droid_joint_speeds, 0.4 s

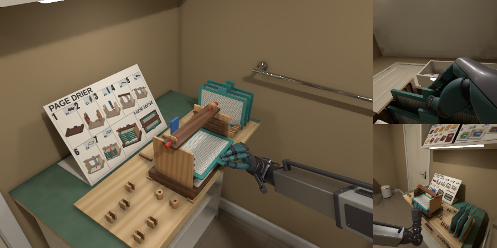R joints 26 61 229 -51 107 56, 690 -94 94, 55 83 9, -16 0 99, 2, tips 14 40 122, 22 58 122, 6 55 123, -8 28 64, -17 31 57. Torso joints 661. Base. Camera 351 481 695, 54 -61 -57, -74 -67 2

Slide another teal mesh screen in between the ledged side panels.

[0.00, 0.00, 0.000, 0.00, 0.00, 0.00, 0.94, 0.003, -0.020, 0.004, 0.000, 0.014, 0.003, 0.000, 0.016, 0.005, 0.001, 0.001, 0.002, 0.000, 0.000, 0.000, 0.000, 0.000, 0.000, 0.000]
